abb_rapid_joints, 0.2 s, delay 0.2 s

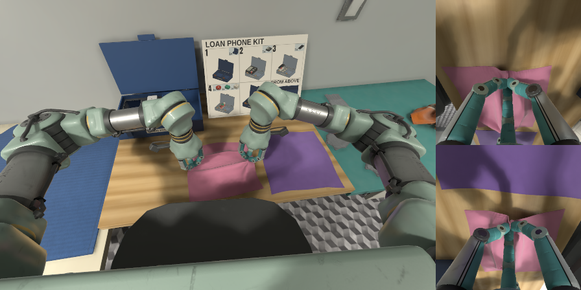R joints 67 36 -73 117 -146 121 61, 425 -138 37, -1 5 -100, -90 43 3, 0, tips 0 -4 147, 10 7 147, -4 4 148. L joints 73 26 -82 117 -142 115 85, 408 62 36, 0 -5 -100, 82 57 -3, 0, tips 0 3 147, 4 -5 146, -5 -5 148. Torso joints 381. Base. Head -4 53. Camera 100 -6 547, 60 -4 -80, -7 -100 0
T_ROB_R: MoveAbsJ [67.1,36.3,-73.2,117.2,-145.8,120.9,60.8], vmax, fine, tool0;
T_ROB_R: g_MoveTo 0.0;
T_ROB_R: Set_thumb [0.0,-4.5,146.7];
T_ROB_R: Set_index [9.7,6.7,146.9];
T_ROB_R: Set_middle [-4.3,3.6,147.7];
T_ROB_L: MoveAbsJ [72.9,26.3,-82.4,116.9,-142.1,114.7,85.4], vmax, fine, tool0;
T_ROB_L: g_MoveTo 0.0;
T_ROB_L: Set_thumb [0.0,3.5,147.3];
T_ROB_L: Set_index [4.3,-4.6,145.5];
T_ROB_L: Set_middle [-5.1,-4.6,147.9];
Set_torso [380.7];
Set_base [0.0,0.0,0.0];
Set_head [-3.9,53.1];

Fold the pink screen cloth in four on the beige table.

T_ROB_R: MoveAbsJ [67.2,36.3,-73.2,117.1,-145.7,121.0,60.7], vmax, fine, tool0;
T_ROB_R: g_MoveTo 53.1;
T_ROB_R: Set_thumb [0.0,27.8,120.3];
T_ROB_R: Set_index [-29.7,-16.9,107.3];
T_ROB_R: Set_middle [36.2,-21.0,103.0];
T_ROB_L: MoveAbsJ [73.1,26.2,-82.3,116.8,-142.0,114.8,85.4], vmax, fine, tool0;
T_ROB_L: g_MoveTo 28.8;
T_ROB_L: Set_thumb [0.0,-16.5,131.2];
T_ROB_L: Set_index [-19.2,10.8,124.8];
T_ROB_L: Set_middle [22.4,12.8,122.9];
Set_base [-0.1,-0.1,0.0];
Set_head [-4.0,53.1];
